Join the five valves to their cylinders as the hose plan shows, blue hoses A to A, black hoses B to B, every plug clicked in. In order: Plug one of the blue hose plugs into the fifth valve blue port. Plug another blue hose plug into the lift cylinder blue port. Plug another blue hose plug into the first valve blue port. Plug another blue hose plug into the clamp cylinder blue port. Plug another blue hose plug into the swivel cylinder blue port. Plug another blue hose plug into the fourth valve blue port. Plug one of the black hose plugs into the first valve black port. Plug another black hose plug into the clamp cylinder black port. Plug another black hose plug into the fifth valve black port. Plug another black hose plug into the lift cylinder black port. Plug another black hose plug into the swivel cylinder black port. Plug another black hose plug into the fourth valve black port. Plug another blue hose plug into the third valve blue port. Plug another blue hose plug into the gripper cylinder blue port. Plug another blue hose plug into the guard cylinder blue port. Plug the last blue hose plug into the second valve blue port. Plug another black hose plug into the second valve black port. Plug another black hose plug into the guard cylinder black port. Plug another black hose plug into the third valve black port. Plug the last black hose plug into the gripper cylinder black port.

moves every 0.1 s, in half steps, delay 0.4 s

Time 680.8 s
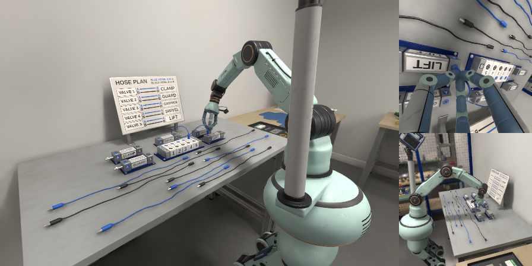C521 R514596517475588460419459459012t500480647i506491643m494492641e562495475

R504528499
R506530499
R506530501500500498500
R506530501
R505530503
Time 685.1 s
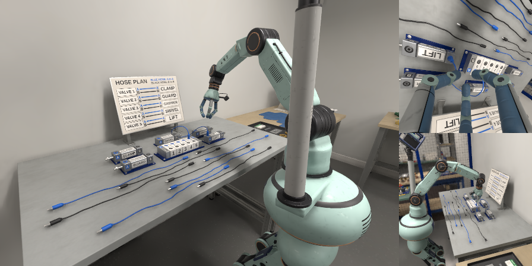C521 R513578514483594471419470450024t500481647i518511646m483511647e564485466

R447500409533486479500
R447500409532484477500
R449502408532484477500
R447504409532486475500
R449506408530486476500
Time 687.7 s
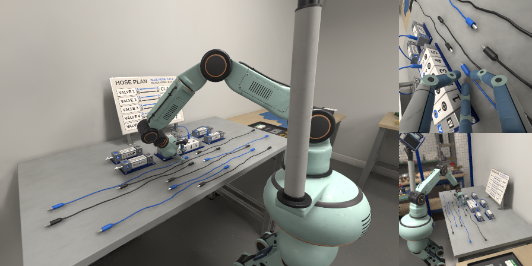C521 R482614459545570556457572445021t500481646i516510647m484509647e515509423

R502508502i502506502m498507502
Ri502507502m498508502
Ri489497499m511497499
Ri483493490m518494490
Ri484494491m516494491
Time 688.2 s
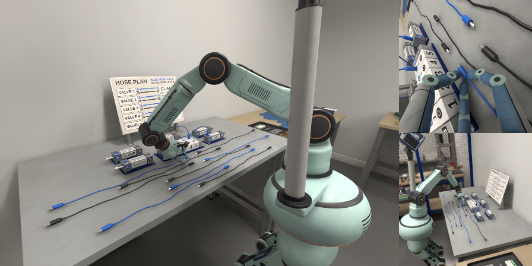C521 R483616459546570555456572446017t500481646i515505645m485505645e514510423

Rm511497492
Ri489499495m510499495
Rm511499495
Rt500501500i488498494m511498495
Rm512498494
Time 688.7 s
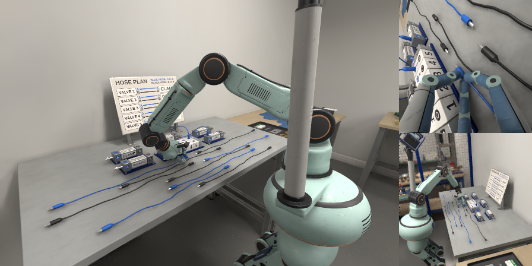C521 R483617460546570555456572446006t500481646i507500642m493500642e514511424

hold
Rm511498494
hold
hold
R500462502498500509500
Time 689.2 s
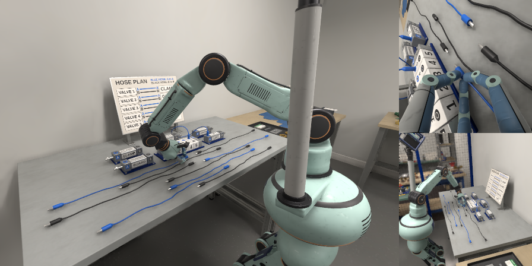C521 R483617460546570555456572446006t500481647i507500642m493500642e514511423

R500424502491502518500
R504422501487504525500
R504438501484506530500i487497493m513497493
R502448502484506532500i486496492m514496492
R500450502482506532500
R503450504482506532500i485496491m515496491
R503450504482508532500
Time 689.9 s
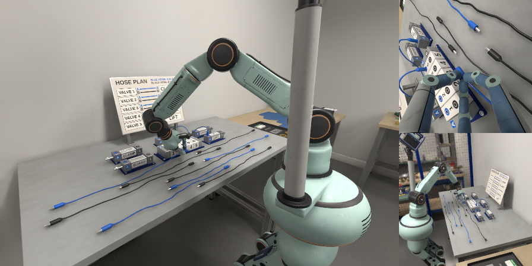C521 R483606460538577551448563443006t500481647i507500642m493500642e522497425

R501450504480508531500
R497450507480506531500
R494452511480506531500
R489456515479508529500
R483460518477508529500
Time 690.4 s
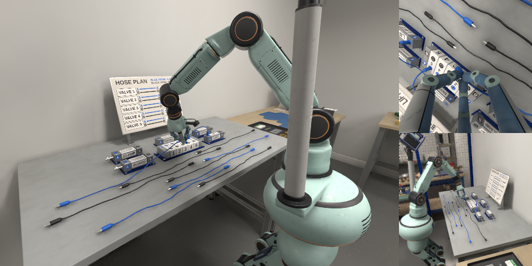C521 R483592460514592535429534438006t500481647i507498642m494499642e540479428

R476466523477506529500
R471474528477506529500
R469484529477508529500
R467492531477508529500
R466500533477506529500
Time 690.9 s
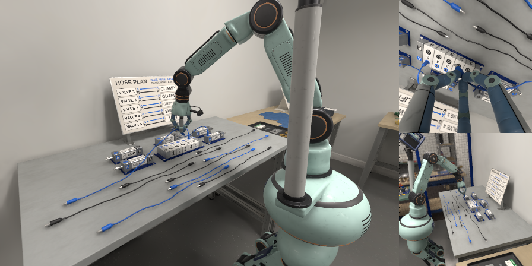C521 R480580462489598516420501440006t500481647i507498642m494498642e555470430

R466506533475506529500
R466512533475506529500
R469524531475506527500
R471538526475506527500
R478566521482504520500
